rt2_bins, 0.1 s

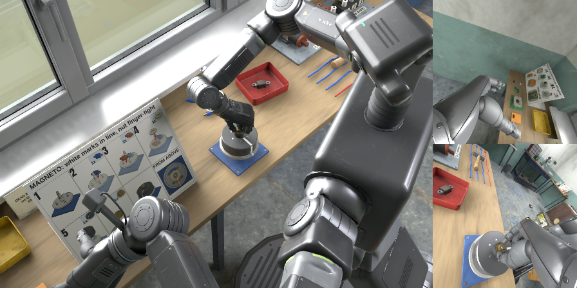R 365 -166 123, -1 0 -100, -80 -60 1, 9, tips 15 30 124, 16 65 126, 6 43 74, -10 40 66, -21 39 59. L 377 479 462, 76 -1 -65, 11 -98 14, 96, tips 15 12 123, 21 -106 124, 4 -106 125, -13 -107 122, -28 -104 102. Base. Camera -7 601 1237, 30 -50 -81, -87 -49 -2

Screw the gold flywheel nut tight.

0 128 128 128 128 128 99 255 128 131 127 129 125 126 128 128 127 128 128 128 128 128 127 128 128 128 128 128 128 0 128 128 128 128 128 128 128 128 128 128 128 128 128 128 128 128 128 128
